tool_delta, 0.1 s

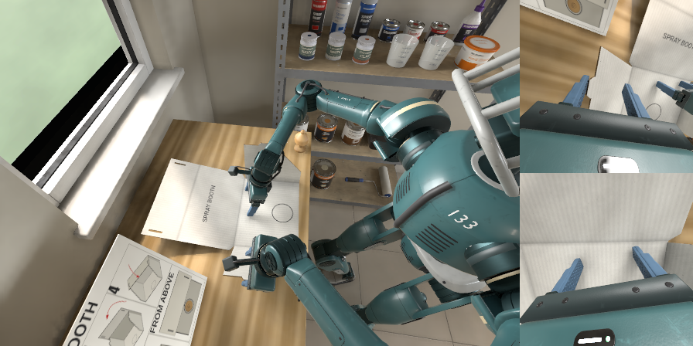R -37 766 454, -27 96 -3, -10 0 100, 90. L -29 656 194, -36 92 15, 10 -13 99, 61. Base. Camera 783, 0 80 60, 100 0 0

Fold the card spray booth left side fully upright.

R496500513499499500500 L499540480498509512510 B500500500
